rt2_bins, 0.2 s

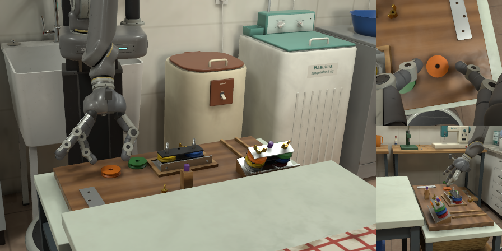R 624 3 877, 57 1 -82, 1 -100 0, 61, tips 0 -43 176, 30 123 158, 0 41 178, -30 124 157. Camera 1827 -81 1439, -90 22 -37, 23 97 3

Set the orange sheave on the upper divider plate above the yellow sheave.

0 128 128 115 128 128 128 155 128 130 128 128 128 128 128 126 128 128 128 128
